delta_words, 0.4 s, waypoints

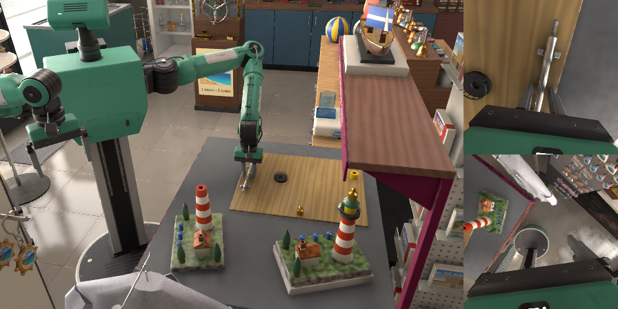R -439 540 830, 1 100 0, -82 1 -58, 110. L 51 930 1327, 0 100 0, -98 0 21, 31. Base. Camera 954, -1 53 85, 100 2 0

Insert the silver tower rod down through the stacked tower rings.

L right 0 tipaway 0 close 31 B500500500
